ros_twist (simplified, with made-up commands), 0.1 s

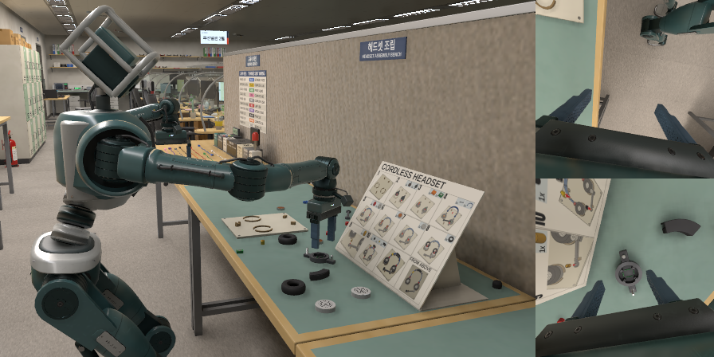R 596 -210 60, 0 0 -100, -84 -54 0, 73. L 263 400 195, 1 -1 -100, -100 6 -1, 110. Base. Camera 19 -1415 517, 32 93 -21, 95 -32 0

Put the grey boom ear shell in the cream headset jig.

right_twist: {linear: {x: -0.001, y: 0.001, z: -0.009}, angular: {x: 0.00, y: 0.00, z: 0.00}}
right_gripper: {position: 0.073}
left_twist: {linear: {x: -0.164, y: 0.131, z: -0.055}, angular: {x: 0.00, y: -0.02, z: 1.28}}
left_gripper: {position: 0.110}
cmd_vel: {linear: {x: 0.000, y: 0.000}, angular: {z: 0.00}}
